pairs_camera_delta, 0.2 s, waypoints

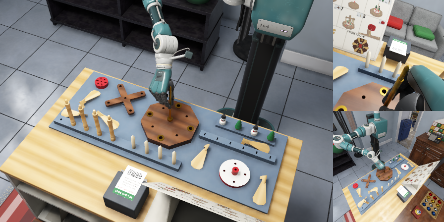R 13 -25 1318, 28 76 59, -48 64 -60, 0, tips 15 37 124, 16 55 126, 6 45 63, -10 43 56, -22 42 51. Base. Camera 1948, 1 -63 -78

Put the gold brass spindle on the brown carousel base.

position x=+2 y=+2 z=+4 rotation rx=+0.0 ry=-0.5 rz=+0.4 thumb thumb_x=+1 thumb_y=+8 thumb_z=-3 index index_x=+1 index_y=-8 index_z=-3 middle middle_x=+0 middle_y=+0 middle_z=+0 ring ring_x=+0 ring_y=+0 ring_z=+0 little little_x=+1 little_y=-1 little_z=+1 | base forward=+0 left=+0 turn_left=+0.0
